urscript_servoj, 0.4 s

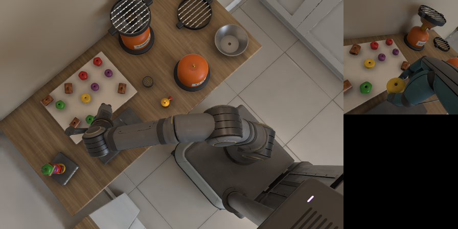R joints -36 26 20 81 140 -76 -49, 440 319 130, 17 30 -94, 49 -85 -18, 18, tips 12 18 105, 12 59 105, 6 38 53. Torso joints 528. Base. Camera 182 243 1084, 12 -11 -99, -66 -75 0
servoj([-0.6226, 0.4509, 0.3483, 1.4109, 2.4353, -1.3271, -0.8495])
rq_move(199)
set_thumb([0.012, 0.018, 0.105])
set_index([0.012, 0.059, 0.105])
set_middle([0.006, 0.038, 0.053])
set_torso([0.528])
set_base([0.000, 0.000, 0.0000])

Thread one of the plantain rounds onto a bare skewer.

servoj([-0.6270, 0.0826, 0.3831, 1.8064, 2.3022, -1.0240, -0.7714])
rq_move(247)
set_thumb([0.013, 0.030, 0.102])
set_index([0.014, 0.047, 0.102])
